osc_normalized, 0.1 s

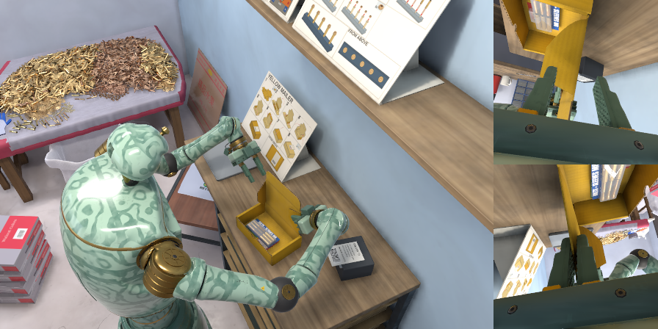R 555 -92 150, -15 75 -64, -98 -19 0, 6. L 519 122 180, 15 -74 -66, 98 20 0, 44. Base. Camera 21 -848 1346, 30 64 -71, 89 -46 -4

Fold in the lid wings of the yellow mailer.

[0.000, 0.000, 0.000, 0.000, 0.000, 0.000, 1.00, 0.049, -0.013, 0.073, 0.099, 0.021, -0.001, 0.34, 0.000, 0.000, 0.000]
